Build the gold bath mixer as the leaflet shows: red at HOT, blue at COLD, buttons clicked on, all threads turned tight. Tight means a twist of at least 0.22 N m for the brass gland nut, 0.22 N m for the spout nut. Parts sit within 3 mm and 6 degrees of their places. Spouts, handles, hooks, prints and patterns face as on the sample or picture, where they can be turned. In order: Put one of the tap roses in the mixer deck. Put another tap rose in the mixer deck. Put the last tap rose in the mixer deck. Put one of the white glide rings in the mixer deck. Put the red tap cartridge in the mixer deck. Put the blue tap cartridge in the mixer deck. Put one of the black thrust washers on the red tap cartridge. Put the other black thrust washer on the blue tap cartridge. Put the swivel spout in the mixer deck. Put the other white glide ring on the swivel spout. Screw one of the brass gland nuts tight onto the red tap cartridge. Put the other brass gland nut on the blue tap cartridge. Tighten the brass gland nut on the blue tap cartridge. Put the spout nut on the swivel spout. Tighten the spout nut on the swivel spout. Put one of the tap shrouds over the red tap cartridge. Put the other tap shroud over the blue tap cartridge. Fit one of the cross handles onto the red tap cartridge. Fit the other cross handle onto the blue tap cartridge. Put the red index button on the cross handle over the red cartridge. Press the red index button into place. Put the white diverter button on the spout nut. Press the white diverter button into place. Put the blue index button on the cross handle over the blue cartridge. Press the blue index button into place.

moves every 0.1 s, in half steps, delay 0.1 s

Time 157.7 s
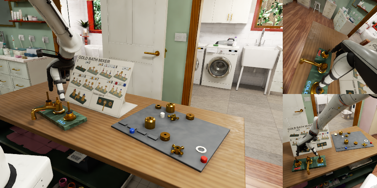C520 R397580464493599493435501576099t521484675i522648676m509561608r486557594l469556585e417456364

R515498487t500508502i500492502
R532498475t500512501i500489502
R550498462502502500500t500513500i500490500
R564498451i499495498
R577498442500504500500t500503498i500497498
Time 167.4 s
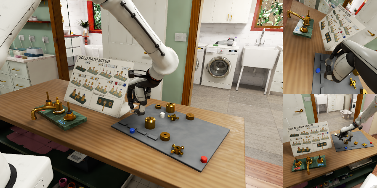C520 R488589437488599497458498591016t524539655i525591656m509563589r486561580l469559573e453464357

R400492541502500502500
R399490539
R399490537
R397490536502500502500
R400492533
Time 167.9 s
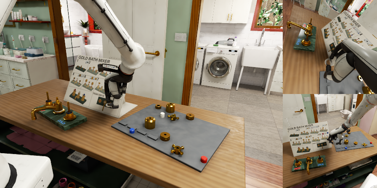C520 R460587448487599497458498591016t524539655i525591657m509563589r486561580l469559573e440458359

R399492530
R395490529502500502500
R395490529
R397490528502500502500
R396490526
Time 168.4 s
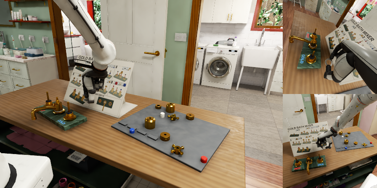C520 R432585456487599496458498591016t524539655i525591657m509563589r486561580l469559573e428455359

R396490526
R396492526502500502500
R402492525
R408492524
R426494520
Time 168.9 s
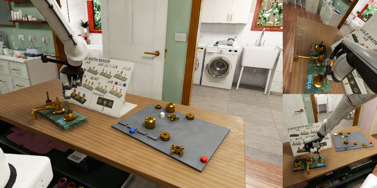C520 R404584463486599496458498591016t524539655i525591656m509563589r486561580l469559573e419454361

R448500513
R474500504
hold
R502498498
hold
